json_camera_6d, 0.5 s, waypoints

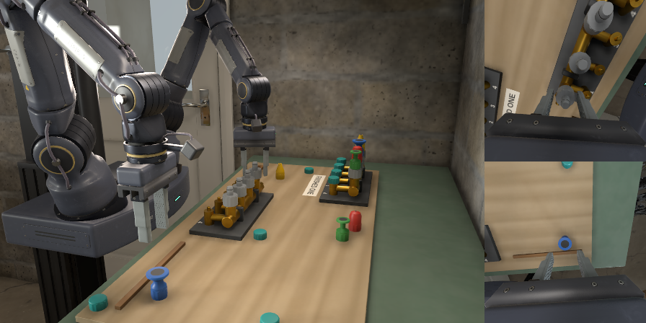R -150 112 720, 3 96 27, -32 27 -91, 46. L 36 27 1167, 2 96 27, -100 1 6, 45. Base. Camera 447, -3 -96 -27
{"right": {"position": [-0.150, 0.112, 0.720], "rotation": [0.947, 0.062, -0.316, -0.321, 0.269, -0.908], "gripper": 0.046}, "left": {"position": [0.036, 0.027, 1.167], "rotation": [-0.052, 0.275, -0.960, -0.998, 0.008, 0.057], "gripper": 0.045}, "base": [0.000, 0.000, 0.000]}

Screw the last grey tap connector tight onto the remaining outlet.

{"right": {"position": [-0.150, 0.113, 0.720], "rotation": [0.947, 0.062, -0.316, -0.321, 0.269, -0.908], "gripper": 0.046}, "left": {"position": [0.036, 0.027, 1.167], "rotation": [0.907, 0.094, -0.410, -0.420, 0.258, -0.870], "gripper": 0.045}, "base": [0.000, 0.000, 0.000]}
